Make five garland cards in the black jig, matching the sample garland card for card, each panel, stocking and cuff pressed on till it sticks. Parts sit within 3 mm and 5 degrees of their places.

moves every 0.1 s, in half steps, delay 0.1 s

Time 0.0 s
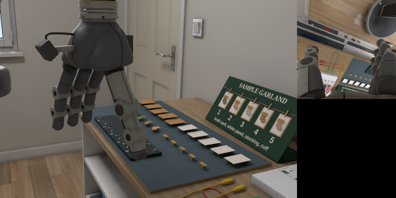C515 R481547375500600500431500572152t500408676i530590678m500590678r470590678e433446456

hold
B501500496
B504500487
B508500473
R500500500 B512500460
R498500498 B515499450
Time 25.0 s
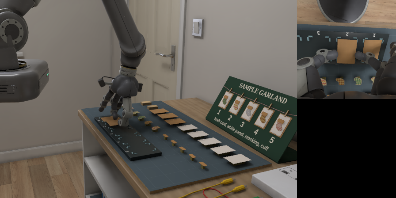C515 R474597526481598496459496591042t500466658i530617663m500532661r470617663e439442529

R500500500
hold
hold
R500504500500498500500
R500510500500496500500
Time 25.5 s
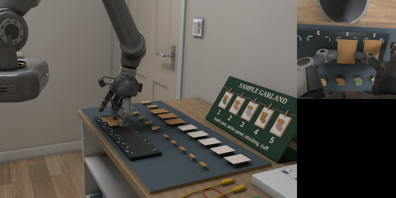C515 R474597526481598496459496591042t500466658i530617663m500532661r470617663e439443529

R502510502
R502508500
hold
hold
hold
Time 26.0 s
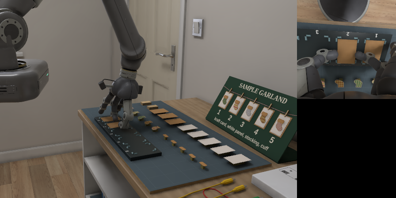C515 R474599526481598496458496591042t500467658i530617663m500532661r470618662e441444529

Rt500501500m500499500
Rt500500501m500499500
Rt500498500m500502500
Rt500497500m500503500
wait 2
Rt500498500
Rt500498500
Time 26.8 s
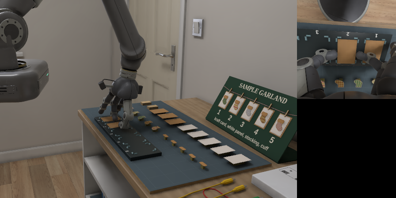C515 R474599526481598496458496591048t500463658i530617663m500535661r470618662e441444529

Rt500498500
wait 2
Rt500504500i500508494m500495499r500507494
hold
Rr500506495
Rt500504500m500496500
Ri500498501m500498499r500499501
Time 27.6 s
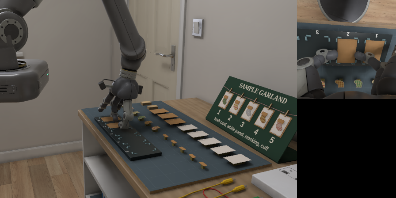C515 R474599526481598496458496591040t500467658i530625657m500530660r470625657e441444529

Rt500503499i500496504m500498499r500495504
Ri500494505r500494505
Ri500493506m500499500r500494505
Rr500495504
Ri500495503r500495504
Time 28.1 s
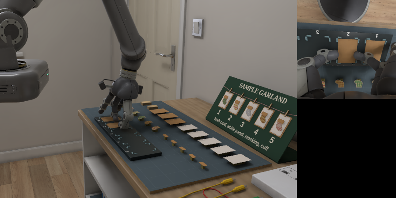C515 R474599526481598496458496591037t500468658i530618663m500528659r470619662e441444529

Ri500497502r500495504
Ri500497502
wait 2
Ri500501500r500497502
Rt500499500i500505496m500503501r500502499
Rt500497500i500509492m500506501r500505496
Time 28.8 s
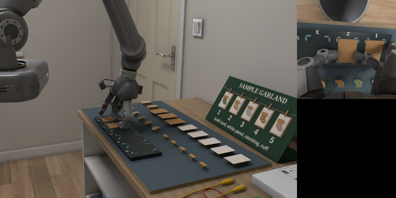C515 R474599526481598496458495591037t500468658i530615665m500528659r470616664e441444529

Rt500496501i500506495m500506501r500505496
Rt500496500i500506495r500505495
Ri500504497m500502500r500505496
Rt500497500i500505496
R500500500r500505496
